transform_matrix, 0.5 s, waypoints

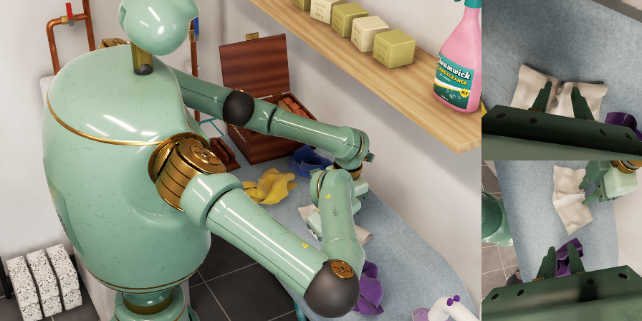R 386 -206 998, 28 31 -91, 94 10 33, 23. L 505 -60 905, 0 -2 -100, 12 -99 2, 38. Base. Camera -268 -1173 2016, 33 75 -58, 91 -41 -1
right matrix: -0.186 0.940 0.285 0.386 0.947 0.095 0.305 -0.206 0.260 0.327 -0.909 0.998; gripper: 0.023
left matrix: 0.992 0.125 0.003 0.505 0.125 -0.992 -0.019 -0.060 0.000 0.020 -1.000 0.905; gripper: 0.038
base: 0.000 0.000 0.000

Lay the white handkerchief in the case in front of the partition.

left matrix: 0.990 0.143 -0.005 0.490 0.143 -0.990 -0.017 -0.062 -0.007 0.016 -1.000 0.915; gripper: 0.052
